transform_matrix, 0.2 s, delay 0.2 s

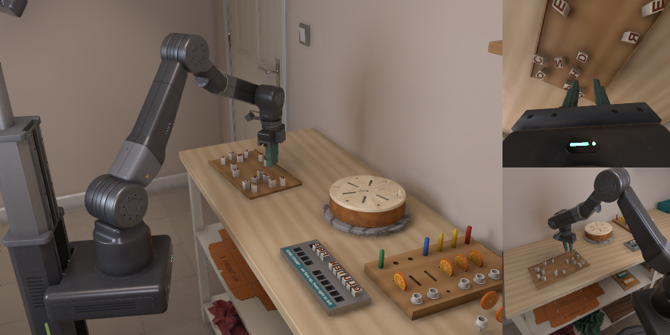R 500 417 80, 0 -1 -100, 57 83 0, 27. Base. Camera 340 -1179 802, 5 91 -42, 100 -7 -4
matrix: -0.825 0.565 0.001 0.500 0.565 0.825 -0.006 0.417 -0.004 -0.004 -1.000 0.080; gripper: 0.027
base: 0.000 0.000 0.000

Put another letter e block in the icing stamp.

matrix: -0.908 0.419 -0.001 0.484 0.419 0.908 0.005 0.529 0.003 0.004 -1.000 0.073
